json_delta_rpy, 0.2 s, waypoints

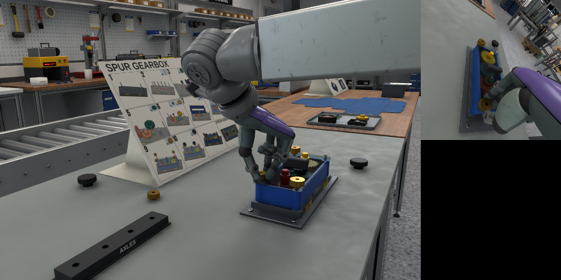R 710 54 923, 0 0 -100, -15 -99 0, 10, tips 11 34 121, 23 64 123, 5 55 120, -8 28 65, -17 31 56. Base. Camera 304 483 1137, 77 -59 -25, -62 -79 -2

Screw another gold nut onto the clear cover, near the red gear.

{"arm": {"position": {"x": 3.8, "y": -0.5, "z": 0.5}, "rotation": {"roll": 0.0, "pitch": -0.1, "yaw": 0.2}, "grip": 0.00, "thumb": {"thumb_x": 13.3, "thumb_y": 21.4, "thumb_z": -9.4}, "index": {"index_x": -1.8, "index_y": -15.1, "index_z": -4.5}, "middle": {"middle_x": 0.3, "middle_y": -2.8, "middle_z": -1.4}, "ring": {"ring_x": -0.6, "ring_y": -0.1, "ring_z": -1.8}, "little": {"little_x": 0.8, "little_y": -0.7, "little_z": 0.8}}, "base": {"forward": 0.2, "left": 0.0, "turn_left": 0.0}}
